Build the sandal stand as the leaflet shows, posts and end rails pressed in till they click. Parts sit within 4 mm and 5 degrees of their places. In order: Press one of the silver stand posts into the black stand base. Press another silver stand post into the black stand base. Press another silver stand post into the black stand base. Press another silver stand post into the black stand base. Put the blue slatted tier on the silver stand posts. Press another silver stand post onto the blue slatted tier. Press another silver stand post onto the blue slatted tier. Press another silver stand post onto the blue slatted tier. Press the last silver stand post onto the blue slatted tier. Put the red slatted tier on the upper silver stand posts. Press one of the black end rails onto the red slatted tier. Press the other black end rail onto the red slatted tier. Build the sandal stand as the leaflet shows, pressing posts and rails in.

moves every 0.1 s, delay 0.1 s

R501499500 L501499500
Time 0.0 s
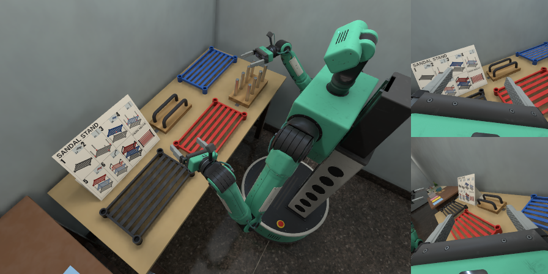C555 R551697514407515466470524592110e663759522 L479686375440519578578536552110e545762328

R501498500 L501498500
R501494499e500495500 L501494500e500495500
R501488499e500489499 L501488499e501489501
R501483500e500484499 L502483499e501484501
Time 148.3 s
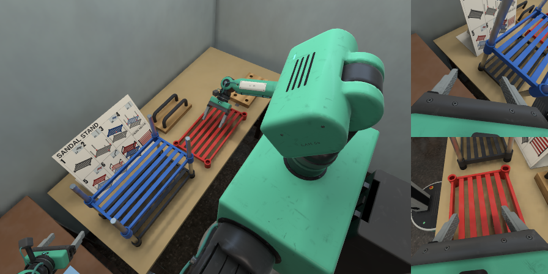C555 R506743445459567438416499554090e607680436 L381710297496565576600497508090e447664188

hold
hold
hold
R500499499
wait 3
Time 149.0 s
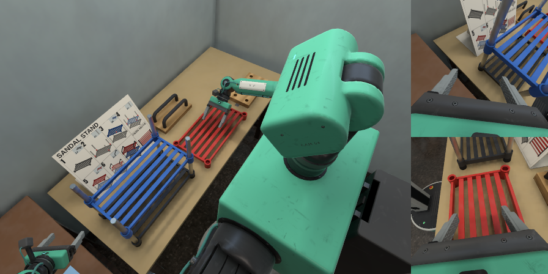C555 R506743445459567438416499555090e607680436 L381710297496565576600497508090e447664188

R501509500
R501519501500501500500
R500526502
R500526503500501500500
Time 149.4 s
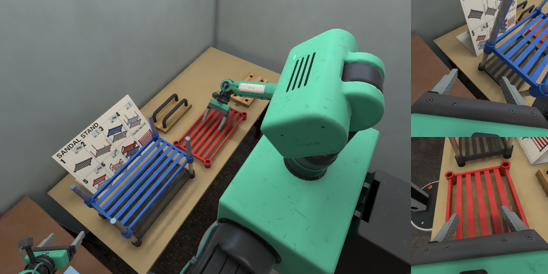C555 R506748446459567438417500555090e606682435 L381710297496565576600497508090e447664188

R501521501
R501515500
R501512500
R500510500
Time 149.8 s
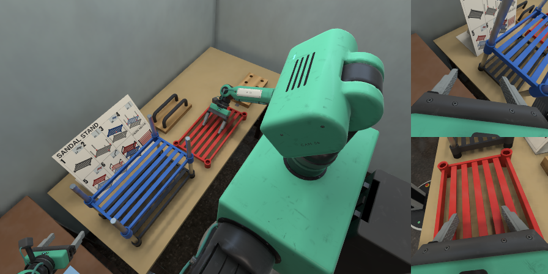C555 R506757446458567438417500556090e602686433 L381710297496565576600497508090e447664188

R500511500
R500514500
R501514500
hold
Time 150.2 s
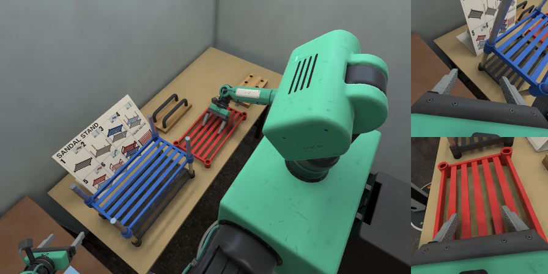C555 R506758446460566436417503556090e599687433 L381710296496565576600497508090e447664189

hold
hold
R501513500505500504460
R501512500506500504460
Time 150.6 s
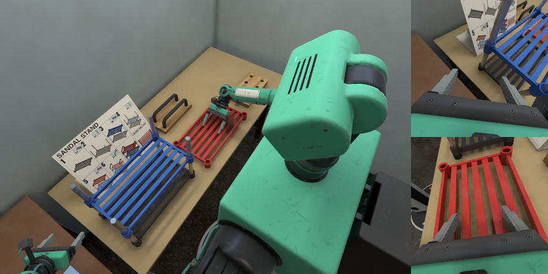C555 R506758446460565435417505556090e598687433 L381710297496565576600497508090e447664189

R501512500506501504460
R501512500506501504460
R501512500506500504460
hold
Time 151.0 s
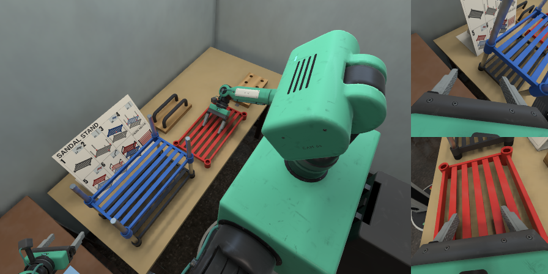C555 R506758446461565435417505556086e598687433 L381710297496565576600497508090e447664189

R501510499504501503490
R501508499503501501490
R501507499502500500490
R501499499
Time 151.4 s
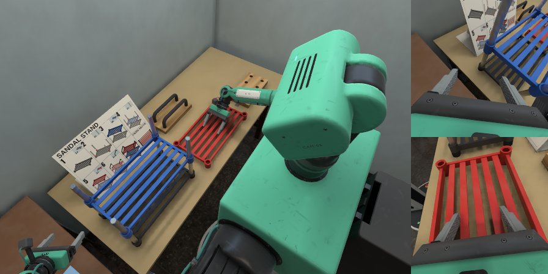C555 R506759446458566438417500556084e599687432 L381710297496565576600497508090e447664189

R501488499
R501475499e512492503
R501464499
R500455497
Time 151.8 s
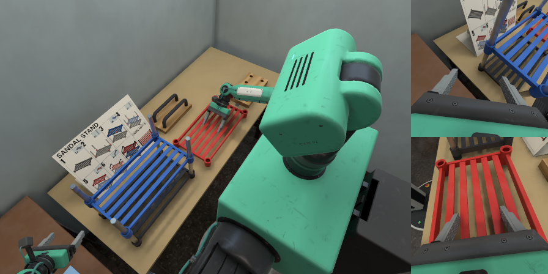C555 R506753446459567439417500556084e603685433 L381710297496565576600497508090e447664189

R499448496
R498445497
R498446496
R498446496
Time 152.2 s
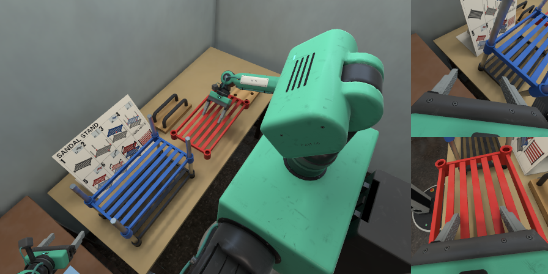C555 R505731445458567439417500556084e609676437 L381710297496565576600497508090e447664188

R498445496500500501500
R498446496
R498446496
R498446495
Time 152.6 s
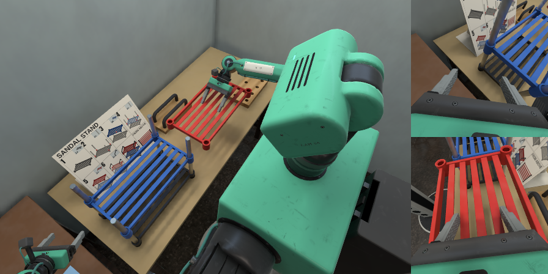C555 R504707443458567439417499556084e613667442 L381710297496565576600497508090e447664188

R497447494
R493448489
R488451483
R481459475
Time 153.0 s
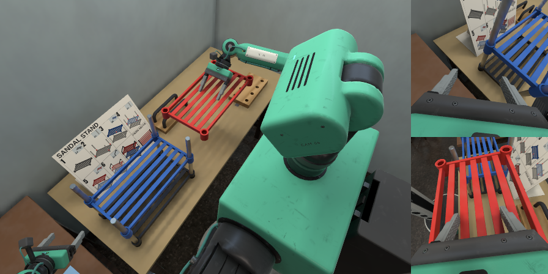C555 R501685440458567439417499556084e613659446 L381710297496565576600497508090e447664188

R475468469
R471478463
R469486460
R468494458
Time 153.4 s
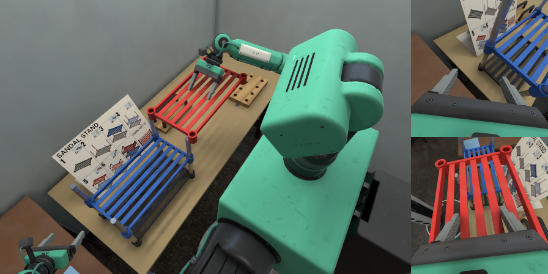C555 R489673425458568439417499556084e603661448 L381710297496565576600497508090e447664188

R468497458
R468498458
R468498459
R468498458
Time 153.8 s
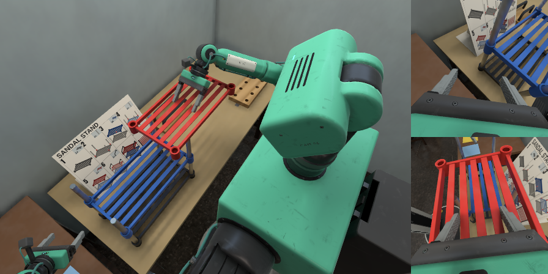C555 R475672407458567439417499556084e586669448 L381710297496565576600497508090e447664188

R468498459
R468498459
R469498459499501500500
R469498459e455511484
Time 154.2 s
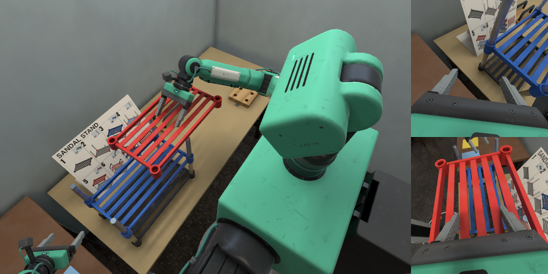C555 R460672389458567439417499556084e567674444 L381710297496565576600497508090e447664188

R468499459500500501500
R468499459
R468498459
R469498460
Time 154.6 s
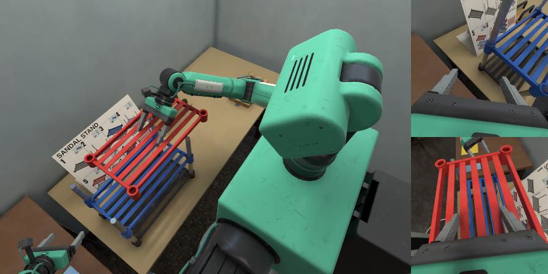C555 R445672371458568440418499557084e547677437 L381710297496565576600497508090e447664188

R471498463
R478498471
R485498480
R494499491
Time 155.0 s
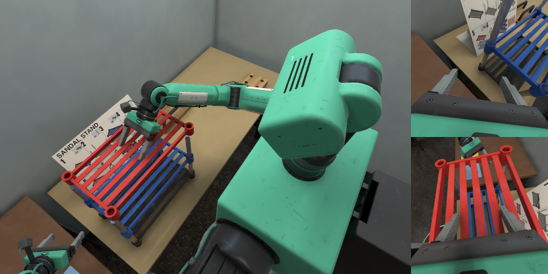C555 R433672355458568440418499557084e531677428 L381710297496565576600497508090e447664188

hold
hold
hold
R501498500
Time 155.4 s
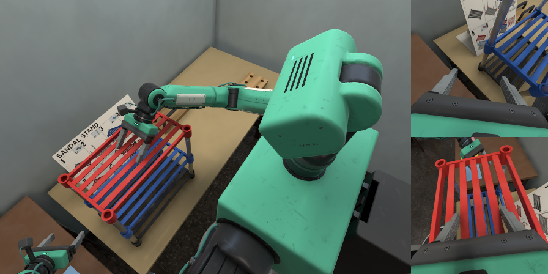C555 R432672354458567439418499557084e528677427 L381710297496565576600497508090e447664188

hold
R501502500499500500500
R502508501
R502511501499501500500
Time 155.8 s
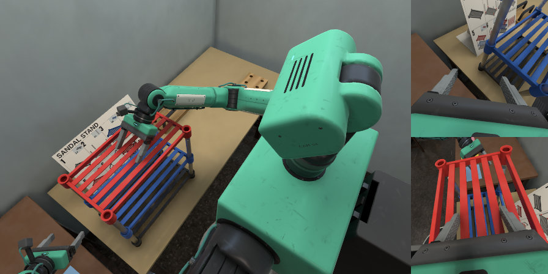C555 R432673354458567439418500557084e528677427 L381710297496565576600497508090e447664188

R502509500
R501507500499500500500
R501506500
R502506500
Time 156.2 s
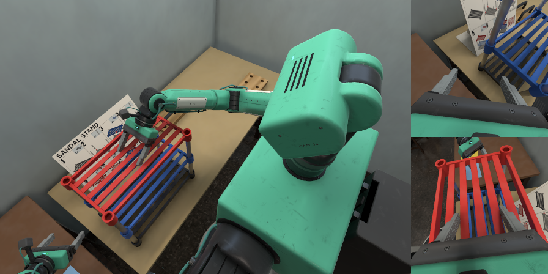C555 R432677354457566438418500557084e530680426 L381710297496565576600497508090e447664188

R502508501
R502509501
R502510500
R501506500e501506496
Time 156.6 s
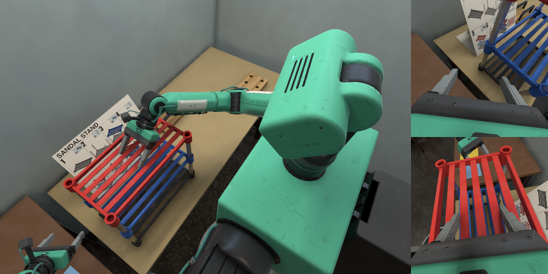C555 R432682354458566438418500557084e532681426 L381710297496565576600497508090e447664188

hold
hold
hold
hold
R501501500500500500510
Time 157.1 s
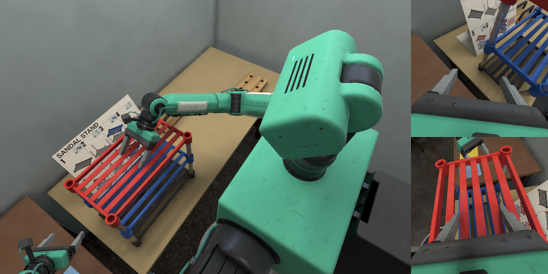C555 R432682354457566438418500557084e532683425 L381710297496565576600497508090e447664188

R501501500500500500506
hold
hold
R502499500
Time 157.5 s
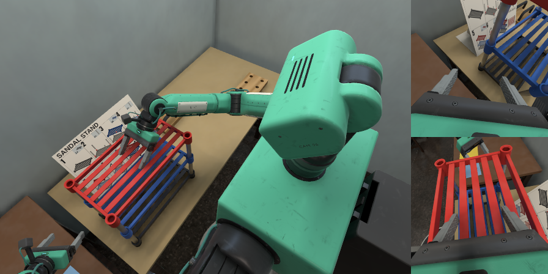C555 R432683354458566438418500557090e532683425 L381710297496565576600497508090e447664188

hold
R502493501
R503483502
R505477509
R508477519502500501500
